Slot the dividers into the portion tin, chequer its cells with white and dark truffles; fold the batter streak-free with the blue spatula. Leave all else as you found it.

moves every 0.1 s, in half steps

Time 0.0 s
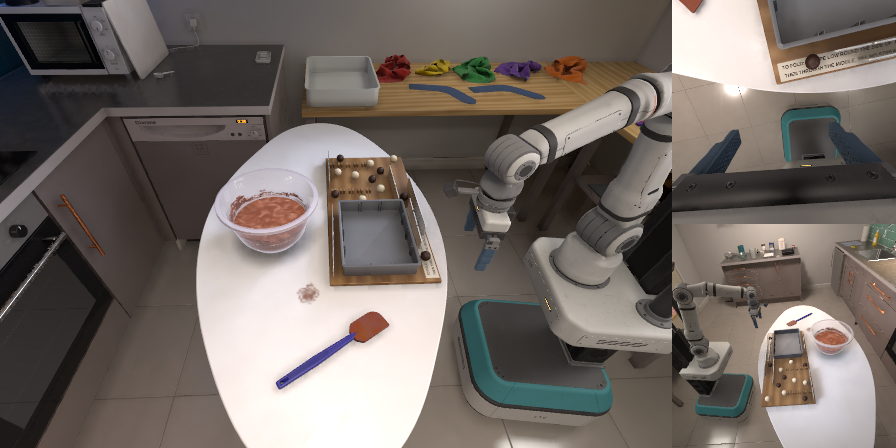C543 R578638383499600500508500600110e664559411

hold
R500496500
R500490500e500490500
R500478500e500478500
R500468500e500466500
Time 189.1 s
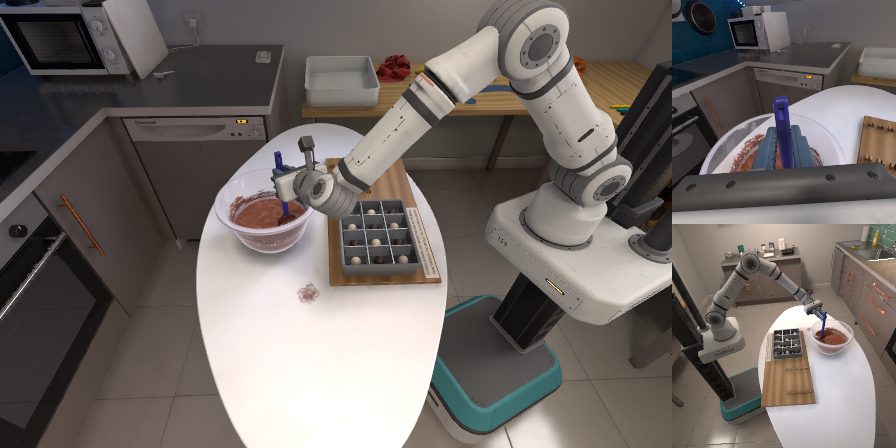C543 R467611422446529579583500556017e566532390

R493498571507514503500
R475500561509516504500
R459500552509516504500
R443500540509516504500
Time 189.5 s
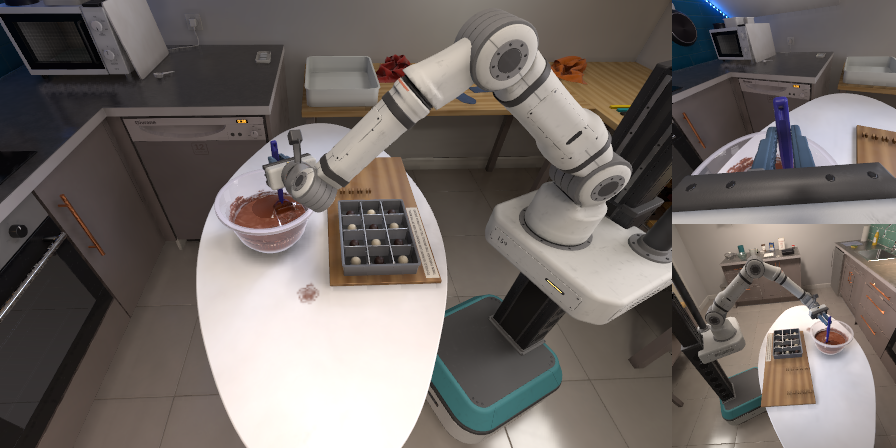C543 R461611434455524586589499546017e560538394

R436500526507514503500
R446500498504512502500
R466500472499512502500
R492496448497510501500
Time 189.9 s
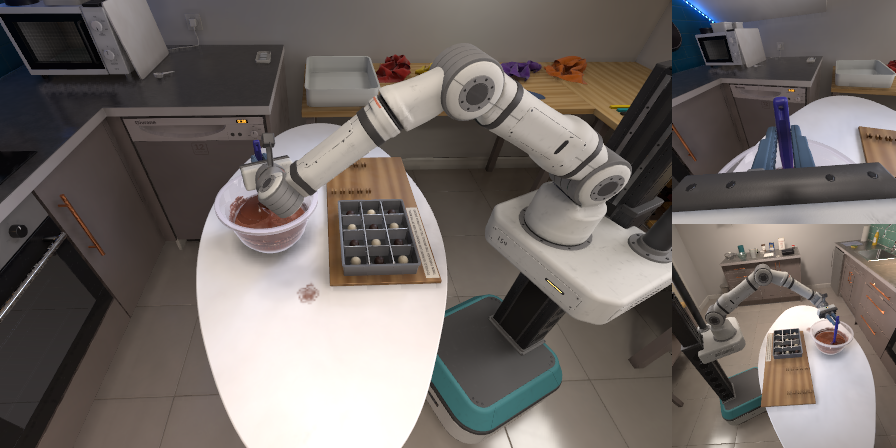C543 R451611433464522591593499537017e551550393

R512498438494510499500
R525498434492510499500
R526498437490510498500
R522500446492510499500
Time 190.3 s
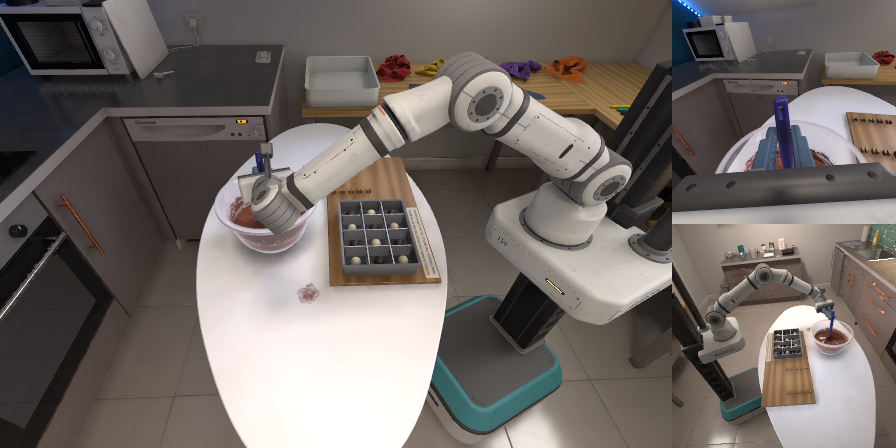C543 R456611420470527592595500531017e552551386

R516500459495508498500
R510500478496504498500
R504500491
hold
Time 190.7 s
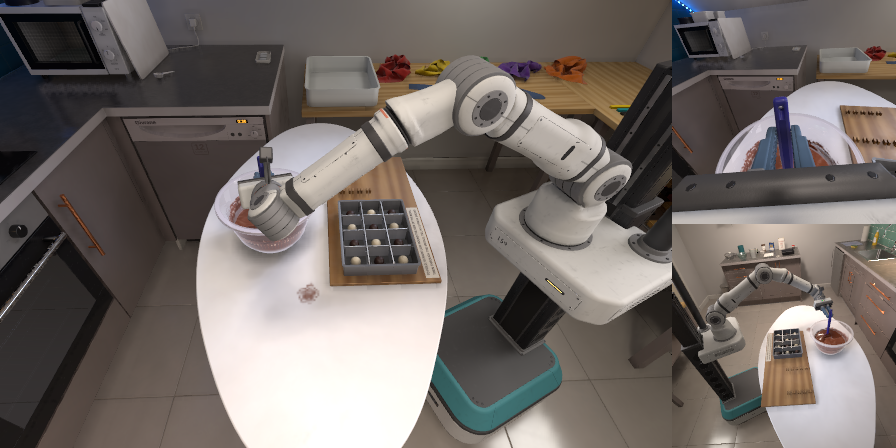C543 R457611415473529592596500528017e552551383

hold
hold
hold
hold
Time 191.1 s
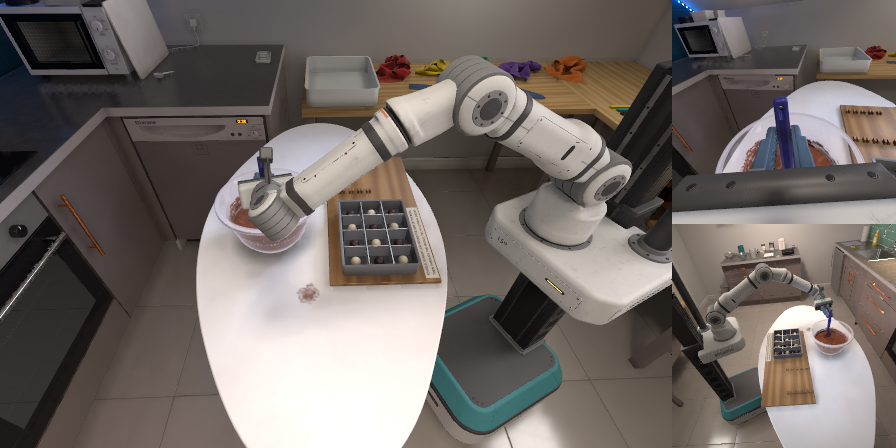C543 R457611415473529592596500528016e552551383

hold
hold
hold
hold
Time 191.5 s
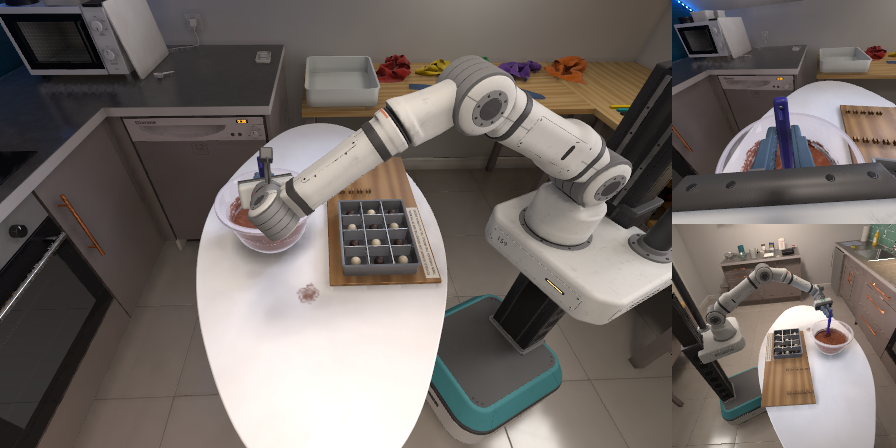C543 R457611415473529592596500528016e552551383

hold
hold
hold
hold
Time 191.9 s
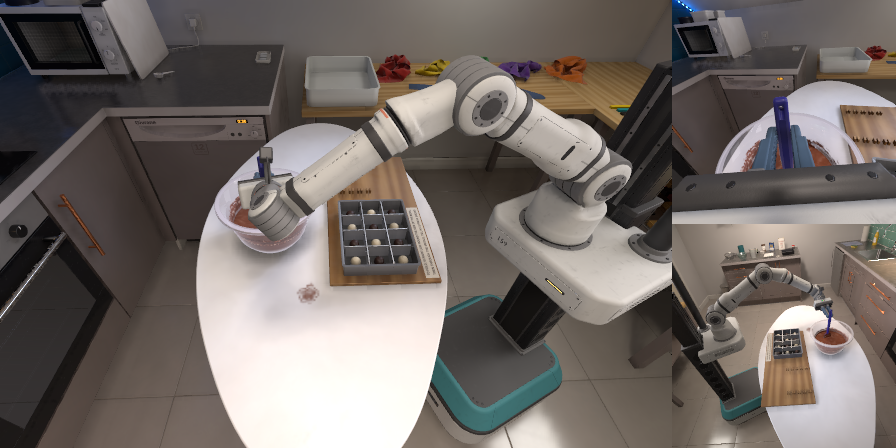C543 R457611415473529592596500528016e552551383

hold
hold
hold
hold
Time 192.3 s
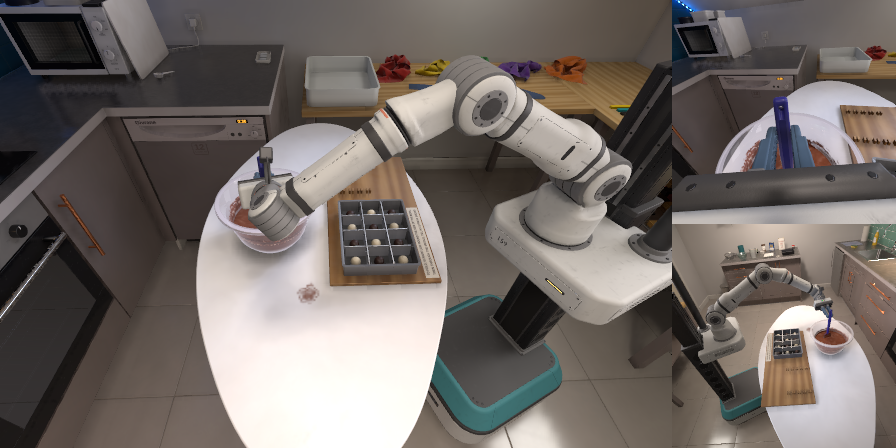C543 R457611415473529592596500528016e552551383

hold
R508498486498498499500
R517498477498496499500
R536498498498492499500
